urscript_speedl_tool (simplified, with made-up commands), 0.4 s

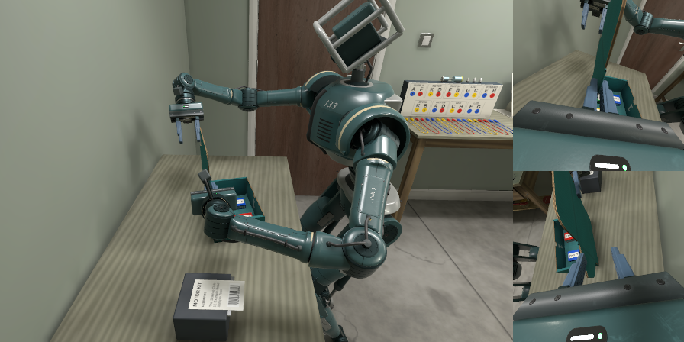R -213 403 928, 18 70 -69, -97 2 -23, 46. L -119 457 717, -23 18 96, 97 -1 23, 7. Base. Camera 635, 1 49 87, 100 -2 0

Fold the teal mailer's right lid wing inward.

right: speedl(in_tool([-0.108, 0.020, 0.043, 0.00, 1.20, -0.01]), a=5)
right: rq_move(134)
left: speedl(in_tool([0.000, 0.000, 0.000, 0.00, 0.00, 0.00]), a=5)
left: rq_move(254)
set_base([0.000, 0.000, 0.000])
